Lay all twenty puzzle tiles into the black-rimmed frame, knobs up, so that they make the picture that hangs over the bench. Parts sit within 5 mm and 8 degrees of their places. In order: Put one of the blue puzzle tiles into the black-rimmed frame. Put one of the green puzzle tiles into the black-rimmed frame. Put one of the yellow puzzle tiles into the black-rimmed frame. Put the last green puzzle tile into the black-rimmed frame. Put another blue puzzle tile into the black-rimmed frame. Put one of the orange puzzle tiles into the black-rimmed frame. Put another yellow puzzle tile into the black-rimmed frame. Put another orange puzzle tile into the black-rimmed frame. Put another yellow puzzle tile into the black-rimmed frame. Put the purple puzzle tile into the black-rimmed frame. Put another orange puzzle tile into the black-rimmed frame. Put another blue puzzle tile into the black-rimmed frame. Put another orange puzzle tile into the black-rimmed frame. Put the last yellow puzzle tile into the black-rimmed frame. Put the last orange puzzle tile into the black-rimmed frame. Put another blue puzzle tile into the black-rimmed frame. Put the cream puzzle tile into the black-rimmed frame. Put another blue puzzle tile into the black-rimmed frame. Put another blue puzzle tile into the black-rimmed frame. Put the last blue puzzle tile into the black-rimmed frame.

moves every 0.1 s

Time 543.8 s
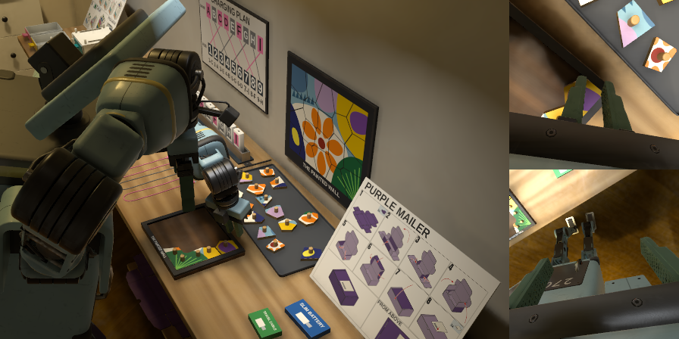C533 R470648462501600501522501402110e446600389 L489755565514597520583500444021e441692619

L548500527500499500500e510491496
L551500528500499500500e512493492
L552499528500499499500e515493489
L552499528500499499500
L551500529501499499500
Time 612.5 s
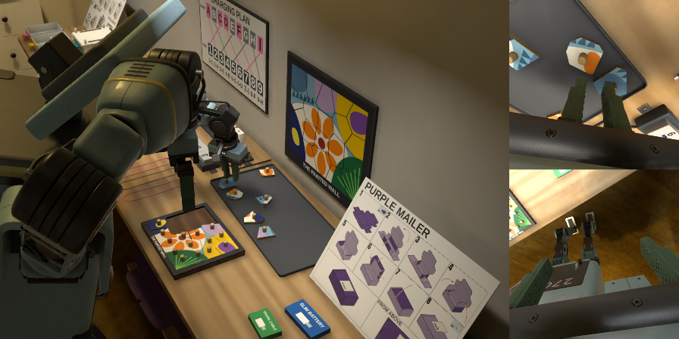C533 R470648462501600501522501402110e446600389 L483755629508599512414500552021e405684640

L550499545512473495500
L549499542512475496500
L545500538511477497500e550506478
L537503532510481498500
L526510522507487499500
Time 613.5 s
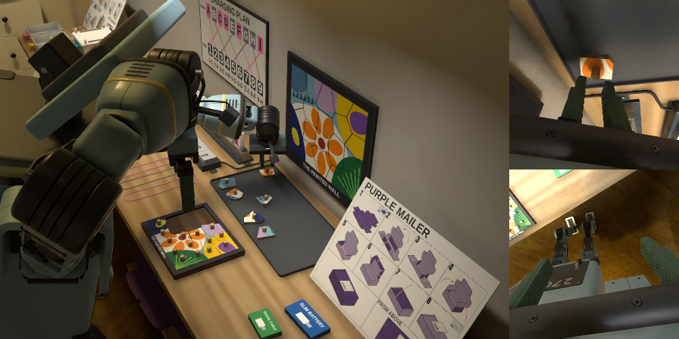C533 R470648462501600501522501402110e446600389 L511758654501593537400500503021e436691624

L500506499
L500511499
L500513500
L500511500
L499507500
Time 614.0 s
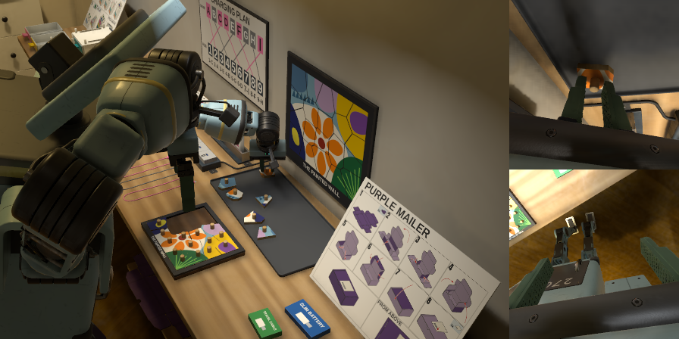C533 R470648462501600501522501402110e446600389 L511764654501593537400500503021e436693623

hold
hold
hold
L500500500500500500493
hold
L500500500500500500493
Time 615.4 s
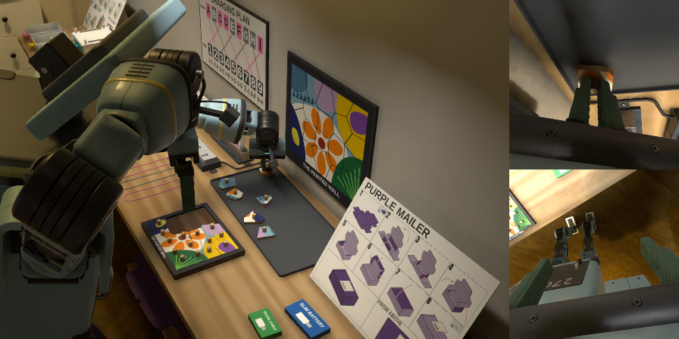C533 R470648462501600501522501402110e446600389 L511761654501593538400500503010e436692624

L493476491
L484481482500498500500
L474491470500497500500
L466499460499497501500
L461501455499496501500
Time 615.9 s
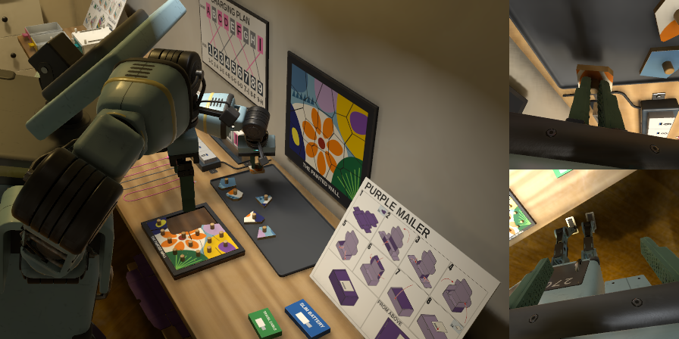C533 R470648462501600501522501402110e446600389 L502753644501593538400501501010e424690631

L459501452500495501500
L458502452500495501500e481500507
L458502452499496501500
L459501452499496501500
L459502451500495501500
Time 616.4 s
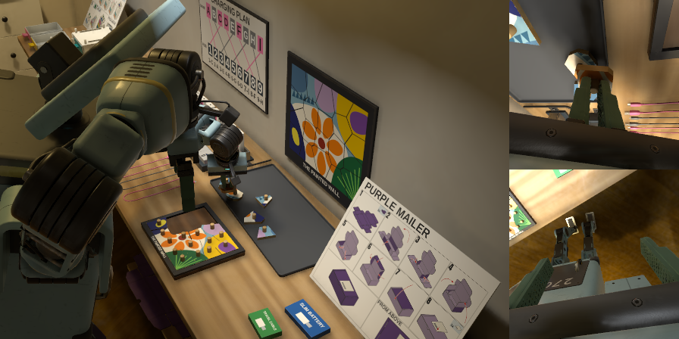C533 R470648462501600501522501402110e446600389 L478753616498593537400500493010e414691635

L459501451500495501500
L459501451500496501500
L458501451500496500500
L460502453499496500500e509509493
L463502456499496501500e518501494
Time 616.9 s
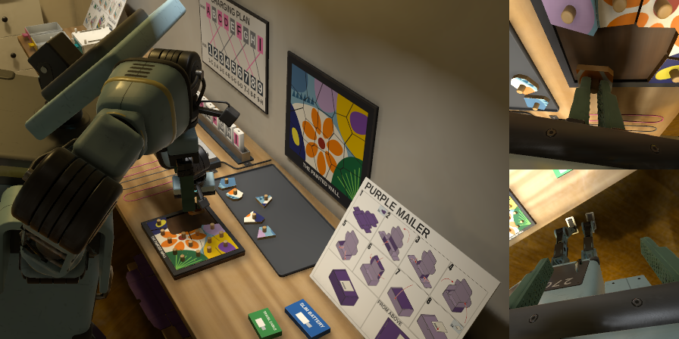C533 R470648462501600501522501402110e446600389 L456754590495593537401501485010e414697632

L471502464500496501500e521499493
L481503476e517499493
L489504486e510500496
Le504500499
hold
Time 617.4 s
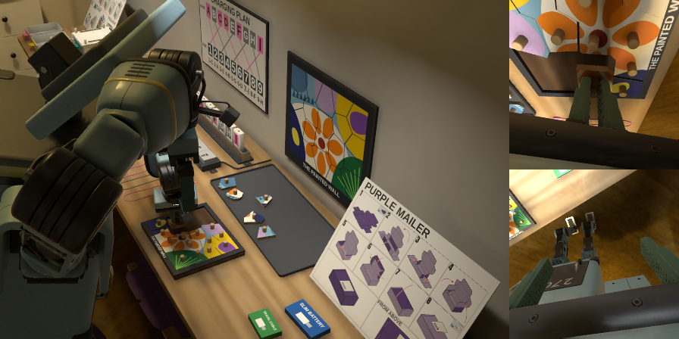C533 R470648462501600501522501402110e446600389 L446755579493593537402500481010e421697630

L500500500
hold
L500504500
L500510500e504497500
L499513499e505496500
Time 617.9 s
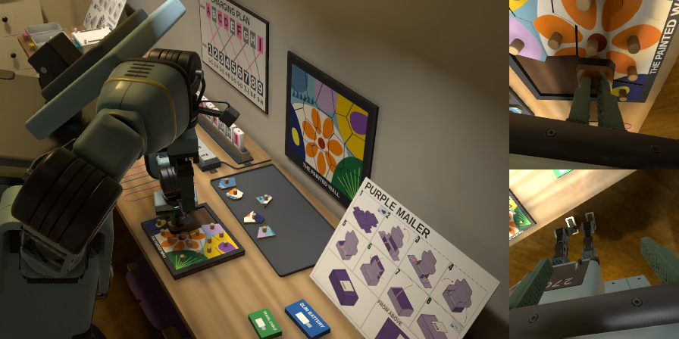C533 R470648462501600501522501402110e446600389 L446757579493593537402500481010e421697630

L500512499e502499500
L499509499
L498506499
L498503498
L500502498
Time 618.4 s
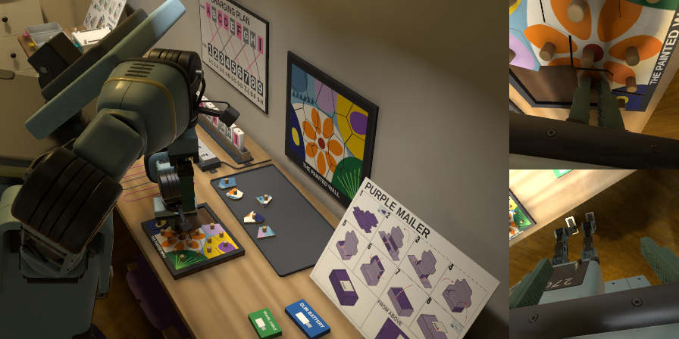C533 R470648462501600501522501402110e446600389 L445761578493593537402500481010e422697629

L501502498
hold
hold
L500500499499500500510
hold
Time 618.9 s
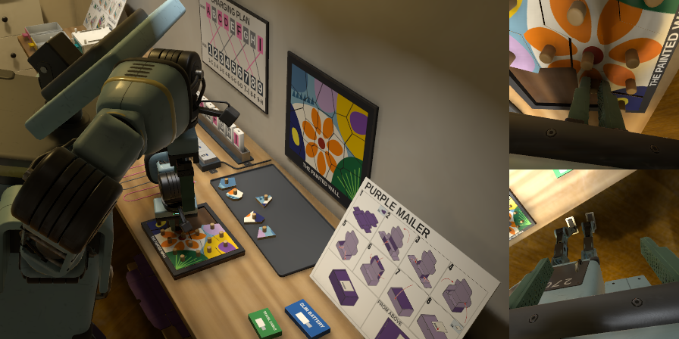C533 R470648462501600501522501402110e446600389 L445761578492593536402499481019e422697629

hold
hold
L500499500
L500492500
L502485501500501500500e506490503
L507485503499503499500e508483505
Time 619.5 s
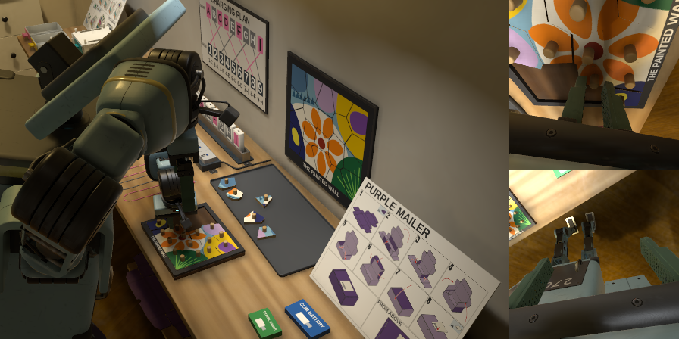C533 R470648462501600501522501402110e446600389 L446758577493593536402500482020e423696629

L515490505497506499500e504483506
L530495509494512500500e499482507
L543498512491517500500
L553499515489520500500
L557500517488522501500
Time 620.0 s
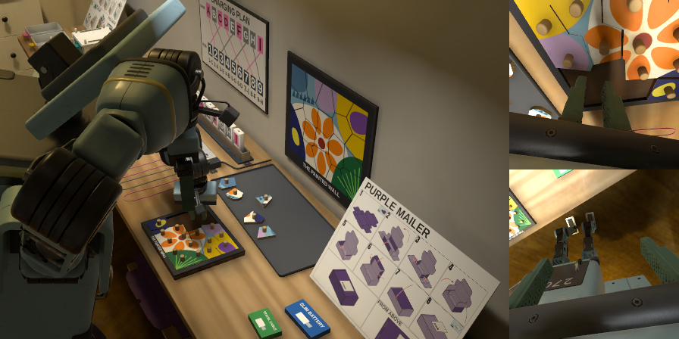C533 R470648462501600501522501402110e446600389 L464755583501597525400499506020e423686633

L558500517488523502500
L558500517488523502500
L555499515489522503500
L549500514491520503500
L536507510493514502500
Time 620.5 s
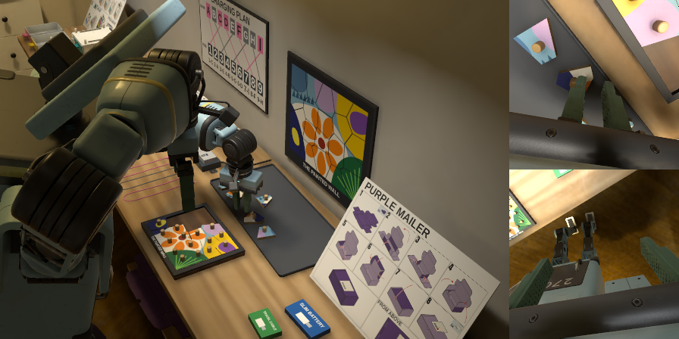C533 R470648462501600501522501402110e446600389 L494755591502600503411500546020e430683631

L522514506496509502500
L509512503
hold
hold
hold
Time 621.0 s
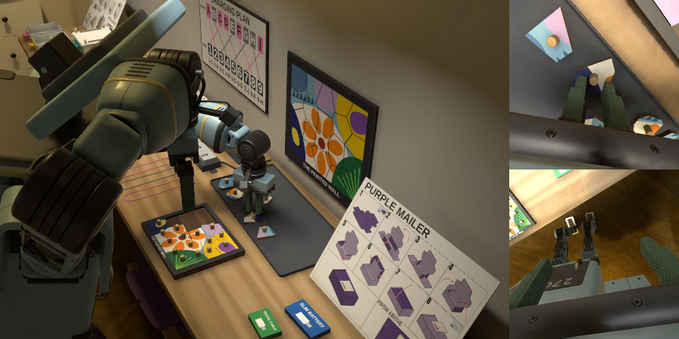C533 R470648462501600501522501402110e446600389 L500759593500600500415500552020e434685628

L500505499
L500510499499500500500
L500512500
L501510501
L500507500
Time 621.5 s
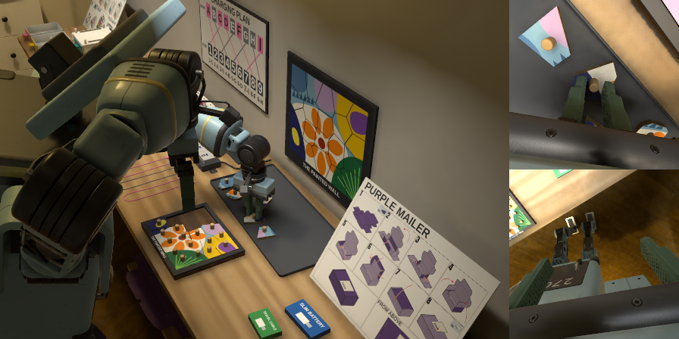C533 R470648462501600501522501402110e446600389 L500763593500600499415500552020e434687627

hold
hold
hold
L500500500500500500493
hold
L500500500500500500494
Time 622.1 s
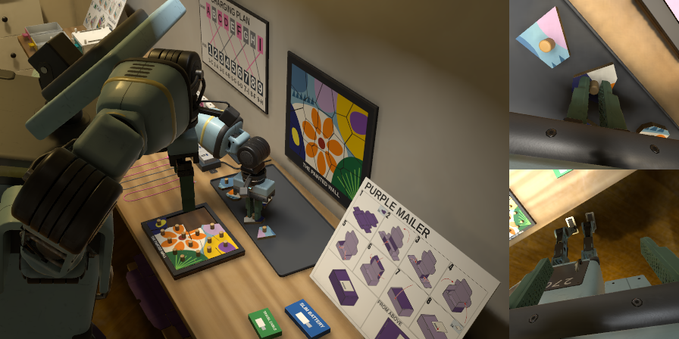C533 R470648462501600501522501402110e446600389 L500764593500600499415500552013e434687627

hold
L500500500500500500496
hold
L500495500500500500496
L500487500
L498479500500497500500
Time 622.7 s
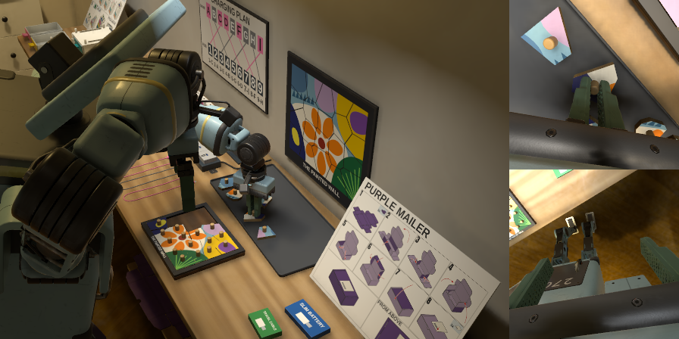C533 R470648462501600501522501402110e446600389 L500761593500600499415501552010e433686628

L493476499500492500500
L486481499500482500500
L478491498500470500500
L471499498500461500500
L467500498500456500500
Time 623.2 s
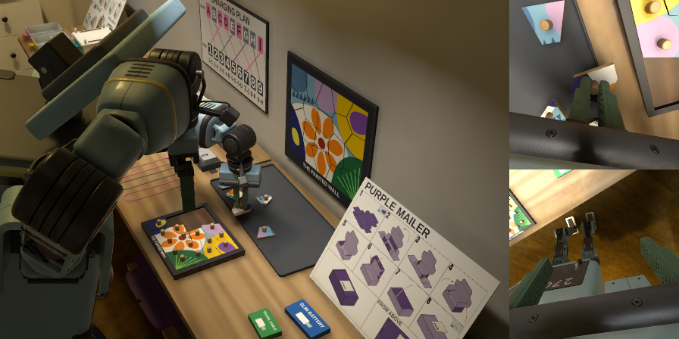C533 R470648462501600501522501402110e446600389 L489754592501600500400501504010e426684633

L464501497500453501500e476498511
L464501497500452501500e476497510
L465500497500452500500e475498510
L465501498500452500500e474498509
L465500498500453500500
